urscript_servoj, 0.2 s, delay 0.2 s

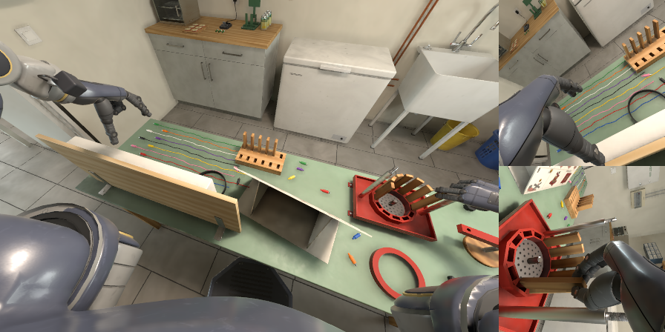R joints 75 72 -62 22 114 -96 -144, 454 -602 955, 59 4 -81, 18 97 17, 6, tips 15 36 124, 24 57 125, 7 57 126, -10 42 56, -22 42 51. L joints 89 84 -52 107 91 -92 6, 402 380 1172, 0 0 -100, -98 18 0, 96, tips 15 12 123, 23 -106 124, 6 -106 125, -10 -40 66, -21 -39 60. Torso joints 618. Base. Camera 105 11 1470, 58 9 -81, 15 -99 0
servoj([1.3022, 1.2565, -1.0798, 0.3823, 1.9830, -1.6813, -2.5212]) # right
rq_move(238) # right
set_thumb([0.015, 0.036, 0.124]) # right
set_index([0.024, 0.057, 0.125]) # right
set_middle([0.007, 0.057, 0.126]) # right
set_ring([-0.010, 0.042, 0.056]) # right
set_little([-0.022, 0.042, 0.051]) # right
servoj([1.5450, 1.4680, -0.9032, 1.8615, 1.5879, -1.5979, 0.1100]) # left
rq_move(0) # left
set_thumb([0.015, 0.012, 0.123]) # left
set_index([0.023, -0.106, 0.124]) # left
set_middle([0.006, -0.106, 0.125]) # left
set_ring([-0.010, -0.040, 0.066]) # left
set_little([-0.021, -0.039, 0.060]) # left
set_torso([0.618])
set_base([0.000, 0.000, 0.0000])

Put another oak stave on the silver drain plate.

servoj([1.3111, 1.2515, -1.0922, 0.4383, 1.9562, -1.6539, -2.5274]) # right
rq_move(255) # right
set_thumb([0.018, 0.062, 0.114]) # right
set_index([0.021, 0.046, 0.121]) # right
set_middle([0.005, 0.044, 0.119]) # right
set_little([-0.021, 0.042, 0.051]) # right
set_base([0.000, 0.000, 0.0003])
